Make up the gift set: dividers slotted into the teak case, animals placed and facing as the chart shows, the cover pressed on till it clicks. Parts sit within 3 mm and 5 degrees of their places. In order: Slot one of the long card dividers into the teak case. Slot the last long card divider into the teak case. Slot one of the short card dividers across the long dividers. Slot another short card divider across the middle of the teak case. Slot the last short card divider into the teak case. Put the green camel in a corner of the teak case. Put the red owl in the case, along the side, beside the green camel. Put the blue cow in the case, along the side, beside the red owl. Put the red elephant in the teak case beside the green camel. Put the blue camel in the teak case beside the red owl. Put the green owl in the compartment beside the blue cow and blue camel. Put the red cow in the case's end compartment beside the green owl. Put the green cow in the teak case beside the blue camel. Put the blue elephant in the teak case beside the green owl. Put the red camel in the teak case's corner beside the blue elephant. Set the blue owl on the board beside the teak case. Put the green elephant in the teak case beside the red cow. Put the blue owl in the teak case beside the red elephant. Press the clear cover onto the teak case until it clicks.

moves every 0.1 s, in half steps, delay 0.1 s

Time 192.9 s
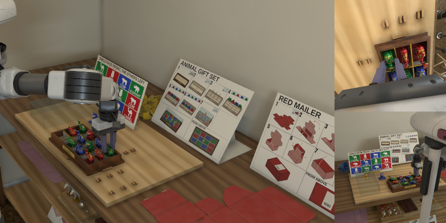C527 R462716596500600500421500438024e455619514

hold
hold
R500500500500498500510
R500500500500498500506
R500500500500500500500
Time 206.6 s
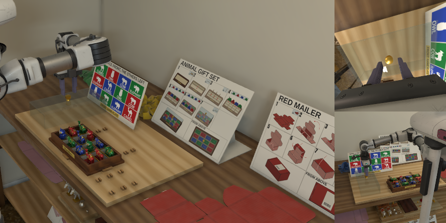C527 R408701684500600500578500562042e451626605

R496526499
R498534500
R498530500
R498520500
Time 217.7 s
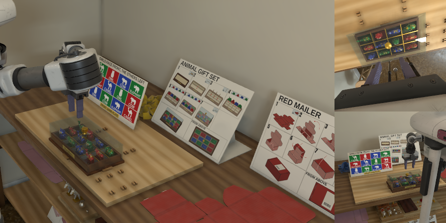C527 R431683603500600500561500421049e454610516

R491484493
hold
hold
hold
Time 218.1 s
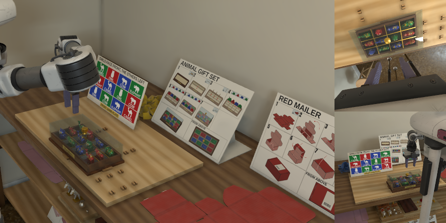C527 R429679601500600500561500421049e452609515

hold
hold
hold
hold
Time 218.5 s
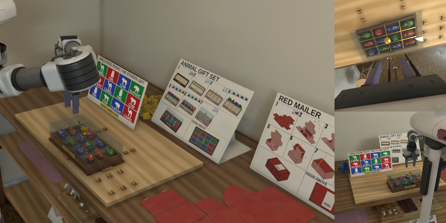C527 R429679601500600499562500421049e452609515

hold
hold
hold
hold
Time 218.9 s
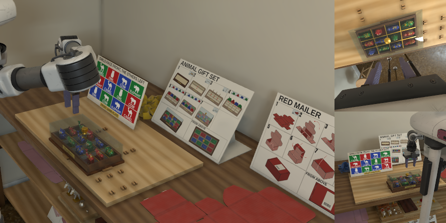C527 R429679601500600499562500421049e452609515

done
